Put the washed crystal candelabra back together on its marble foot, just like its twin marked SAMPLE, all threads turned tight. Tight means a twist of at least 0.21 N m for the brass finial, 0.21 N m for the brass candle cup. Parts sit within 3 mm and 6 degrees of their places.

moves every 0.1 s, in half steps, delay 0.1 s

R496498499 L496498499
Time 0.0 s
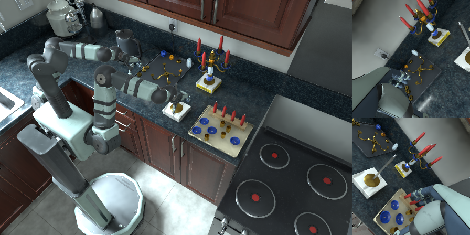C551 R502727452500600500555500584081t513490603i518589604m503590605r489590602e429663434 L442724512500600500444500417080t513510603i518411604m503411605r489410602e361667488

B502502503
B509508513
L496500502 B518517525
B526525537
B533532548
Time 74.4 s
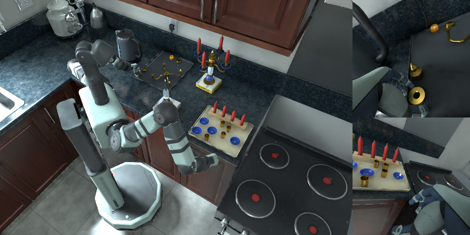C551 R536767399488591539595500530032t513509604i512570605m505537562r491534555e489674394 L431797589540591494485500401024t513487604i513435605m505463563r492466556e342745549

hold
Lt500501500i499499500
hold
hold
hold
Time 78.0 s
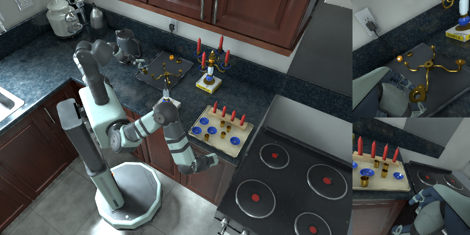C551 R536767399488591539595500530032t513509604i512570605m505537562r491534555e489674394 L448771566534591477443500418016t513481605i512441605m505463556r492465550e351736558

L550440432498538500500t500494499
L550440432500538500500
L550440432500540498500t500493499i501507499
L550442432498540498500t501492498i501508498m500500499r500500499
L550440432498538500500t501493499i501507499
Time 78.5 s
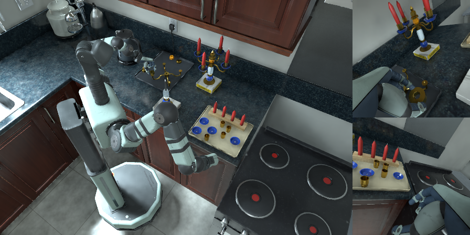C551 R536767399488591539595500530032t513509604i512570605m505537562r491534555e489674394 L461756548523591467418500443016t513481605i513441605m505463556r492465550e365724565

L550440432500538500500t501495499i501506499
L550440432500538498500m500500501
L550442432498538498500t501494499i501507499
L548442434498538500500i500506499r500500501
L546444436500536500500t500495499
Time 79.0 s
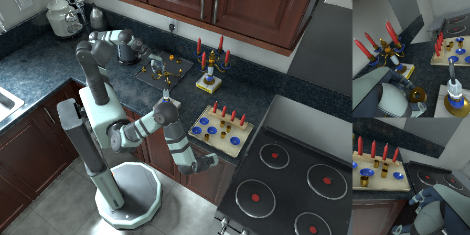C551 R536767399488591539595500530032t513509604i512570605m505537562r491534555e489674394 L474741530510591460403500475016t513481605i513441606m505463556r492465550e381710567

L541450443500532500500
L528464458500524498500
L516478473498514498500
L505488488498506500500
hold
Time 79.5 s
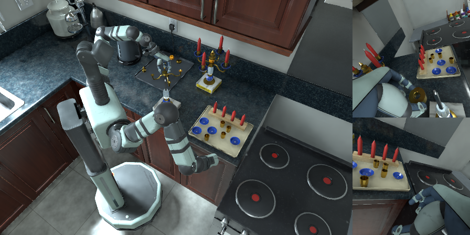C551 R536767399487591539595500530032t513509604i512570605m505537562r491534555e489674394 L482731518501591459400500497016t513481604i512441606m505463557r492465550e394700564

hold
hold
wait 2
L496500500
L496500502
hold
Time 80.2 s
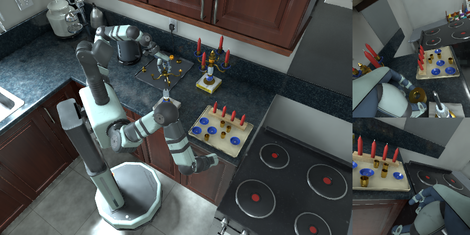C551 R536767399487591539595500530032t513509604i512570605m505537562r491534555e489674394 L482731518501591459400500498016t513481604i512441606m505463557r492465550e395699564

hold
hold
L499502488e510504501
L498504476
L499506468
L499504464
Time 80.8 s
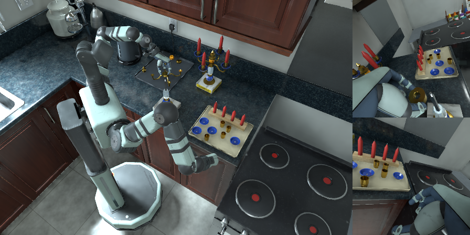C551 R536767399487591539595500530032t513509604i512570605m505537562r491534555e489674394 L482732515501591459400500497016t513481604i512441606m505463557r492465550e396700564

L499502470
L498502480
L497506492
L496510498
L498516500
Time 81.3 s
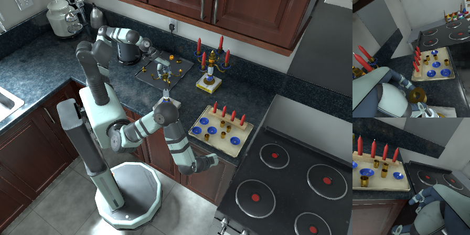C551 R536767399488591539595500530032t513509604i512570605m505537562r491534555e489674394 L482733510501591459400500498016t513481604i512441606m505463557r492465550e398698563

L498522500
L498538500
L496554500
L496562500
L496564500
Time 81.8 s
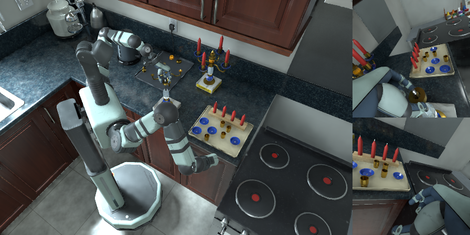C551 R536767399487591539595500530032t513509604i512570605m505537562r491534555e489674394 L482743510501591459400500498016t513481604i512441606m505463557r492465550e398702564

L498556500
L498542500502500498500
L496526500
L496512500
L498504500
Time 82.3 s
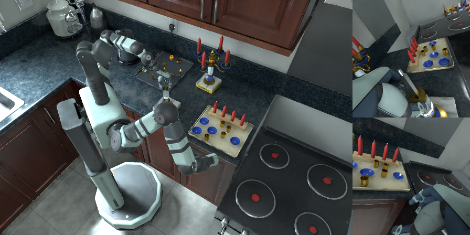C551 R536767399487591539595500530032t513509604i512570605m505537562r491534555e489674394 L482755510501591459400500497016t513481604i512441606m505463557r492465550e399707566

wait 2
Lt500497500i500503500
Lt500501500i500501500
Li500499500
Lt500501500
Lt500501500i500499500
Lt500501500i500499500
Lt500505500i500495500
Lt500508500i500492500m500500502r500501502
Lt500508500i500492500m500500504r500501504
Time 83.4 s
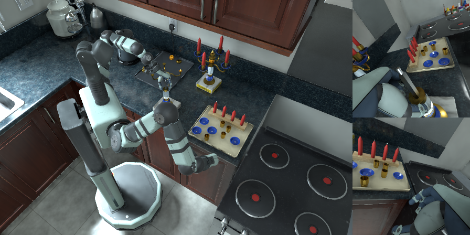C551 R536767399487591539595500530032t513509604i512570605m505537562r491534555e489674394 L482755510501591459400500497022t512485605i512437606m505463557r492465551e399708566

Lt500504500m500500504
Lm500500503r500500503
Lm500500502
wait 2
L498494502e502506502
L498486506
